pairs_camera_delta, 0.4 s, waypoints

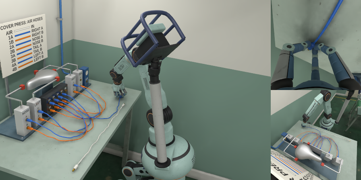R -124 47 1920, 2 68 74, -99 -10 11, 6, tips 0 -24 145, 2 0 145, -7 1 147. Base. Camera 919, 10 -89 -44

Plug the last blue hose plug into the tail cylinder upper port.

position x=-9 y=-40 z=-17 rotation rx=+1.0 ry=-8.4 rz=-4.1 grip=+14 thumb thumb_x=+0 thumb_y=+16 thumb_z=-6 index index_x=-21 index_y=-12 index_z=-17 middle middle_x=+28 middle_y=-13 middle_z=-21 | base forward=+0 left=+0 turn_left=+0.0
